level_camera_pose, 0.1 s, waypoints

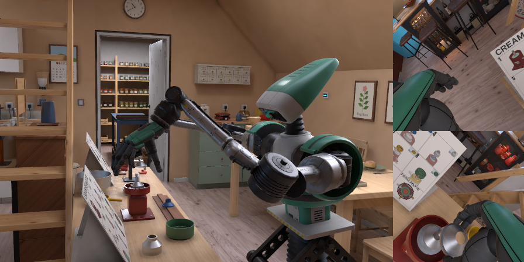R -242 366 1662, -1 100 0, -91 -1 -41, 54, tips 15 12 125, 24 81 126, 7 81 126, -10 41 60, -22 41 54. L -155 237 1010, 0 100 0, 96 0 27, 96, tips 15 12 123, 21 -106 124, 4 -106 125, -13 -107 122, -28 -104 102. Base. Camera 598, 0 12 99, 100 -2 0
R439592666499600500409499459054t500500500i500500500m500500500r500500500l500500500 L461559503500600500596500527096t500500500i500500500m500500500r500500500l500500500 B500500500

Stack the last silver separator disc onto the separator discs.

R436595660499600501409499458040t500505500i499499500m500496500r500499501l501498502
